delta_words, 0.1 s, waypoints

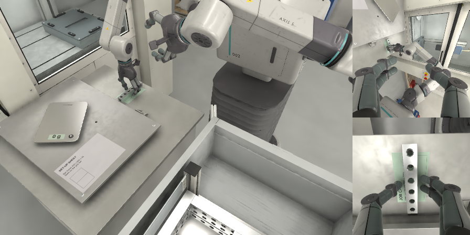R -219 791 923, 2 100 1, 83 -1 -55, 37, tips 0 -28 145, 12 26 146, -12 26 147. L -62 363 640, -55 51 67, -32 -86 39, 59, tips 0 39 145, 12 -38 146, -12 -37 146. Camera 1529, 0 73 68, 100 0 0

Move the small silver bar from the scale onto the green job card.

R up 20 away 1 tipaway 0 open 26t500487500i500514500m500514500 L right 0 tipaway 0 open 1t500500500i500501500m500500500
